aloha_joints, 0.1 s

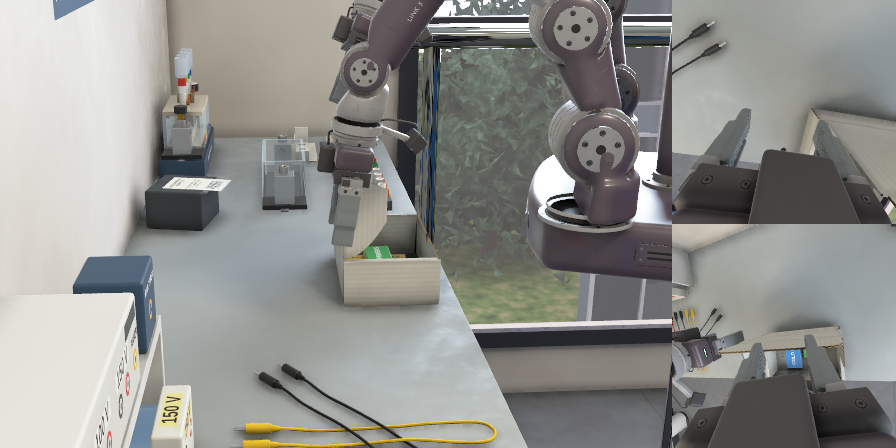R joints -28 11 6 98 17 42 -3, 448 62 298, 26 36 -89, 38 -89 -25, 50. L joints 13 16 1 128 -2 27 8, 389 267 153, 14 4 -99, 33 -94 0, 79. Torso joints 658. Base. Camera 42 1476 575, 27 -91 -32, -96 -28 0
[0.224, 0.272, 0.020, 2.240, -0.030, 0.463, 0.141, 0.84, -0.480, 0.189, 0.103, 1.708, 0.294, 0.741, -0.050, 0.53, 0.658, 0.000, 0.000, 0.000]

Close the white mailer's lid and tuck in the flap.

[0.223, 0.274, 0.019, 2.238, -0.030, 0.465, 0.142, 0.84, -0.476, 0.100, 0.137, 1.818, 0.347, 0.701, -0.132, 0.53, 0.658, 0.000, 0.000, 0.000]
